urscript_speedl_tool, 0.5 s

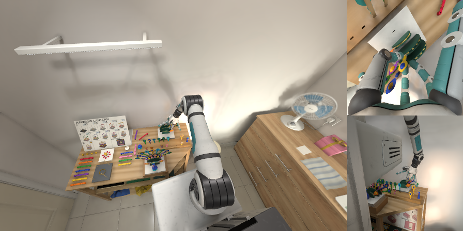R -39 931 707, -40 91 -5, -11 0 99, 22, tips 0 -19 146, 113 -37 129, 11 15 147, -11 16 147, -108 -35 134. Base. Camera 1038, 0 74 67, 100 0 0

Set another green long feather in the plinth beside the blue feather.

speedl(in_tool([0.000, -0.001, -0.016, 0.00, 0.00, 0.00]), a=5)
rq_move(219)
set_thumb([0.000, 0.000, 0.000])
set_index([0.000, 0.000, 0.000])
set_middle([0.000, 0.000, 0.000])
set_ring([0.000, 0.000, 0.000])
set_little([-0.002, -0.001, -0.001])
set_base([0.000, 0.000, 0.000])
